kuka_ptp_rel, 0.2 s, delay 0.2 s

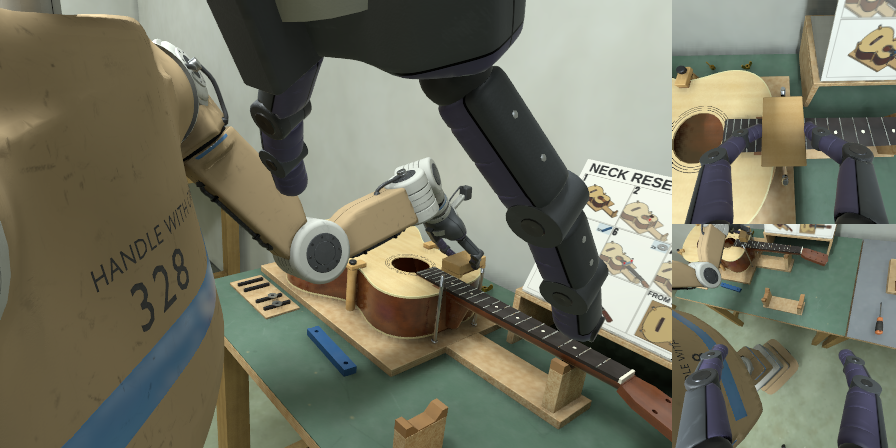R joints 125 48 -42 144 -83 46 -101, 233 -165 536, 32 46 -83, 69 -71 -13, 126, tips 0 -74 146, 0 74 147. L joints 36 3 29 80 39 -69 49, 537 541 198, 55 30 -78, 51 -86 3, 42, tips 0 29 146, 0 -29 146. Torso joints 707. Base. Camera 181 -365 612, 10 93 -35, 100 -9 4

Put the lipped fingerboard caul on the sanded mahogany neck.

R: PTP_REL {A1 -0.06, A2 -0.02, A3 -0.08, A4 -0.07, A5 -0.05, A6 -0.10, A7 -0.12}
L: PTP_REL {A1 -0.03, A2 -0.39, A3 1.11, A4 -0.96, A5 -1.37, A6 1.30, A7 0.40}
L: GRIP(27.1)
